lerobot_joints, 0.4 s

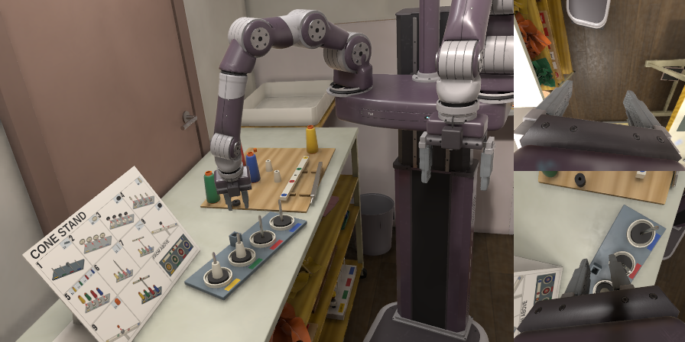R joints 27 56 17 89 -34 32 -31, 364 -419 134, -28 -19 -94, -57 82 0, 36. L joints -1 26 8 103 0 42 1, 458 181 347, 0 0 -100, 0 100 0, 94. Torso joints 890. Base. Camera 1331 353 795, -74 -53 -42, -52 84 -13
{"right_j1.pos": 27.1, "right_j2.pos": 56.5, "right_j3.pos": 16.9, "right_j4.pos": 89.0, "right_j5.pos": -33.9, "right_j6.pos": 31.9, "right_j7.pos": -30.6, "right_grip.pos": 38, "left_j1.pos": -1.0, "left_j2.pos": 26.0, "left_j3.pos": 8.3, "left_j4.pos": 103.3, "left_j5.pos": 0.0, "left_j6.pos": 42.5, "left_j7.pos": 1.0, "left_grip.pos": 100, "t1.pos": 889.7, "forward.pos": 0.0, "left.pos": 0.0, "turn_left.pos": 0.0}

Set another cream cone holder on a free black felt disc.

{"right_j1.pos": 40.8, "right_j2.pos": 47.6, "right_j3.pos": 24.7, "right_j4.pos": 97.4, "right_j5.pos": -51.2, "right_j6.pos": 25.0, "right_j7.pos": -24.1, "right_grip.pos": 38, "left_j1.pos": -1.1, "left_j2.pos": 26.0, "left_j3.pos": 8.3, "left_j4.pos": 103.3, "left_j5.pos": -0.1, "left_j6.pos": 42.4, "left_j7.pos": 1.1, "left_grip.pos": 100, "t1.pos": 889.7, "forward.pos": 0.1, "left.pos": 0.0, "turn_left.pos": 0.0}
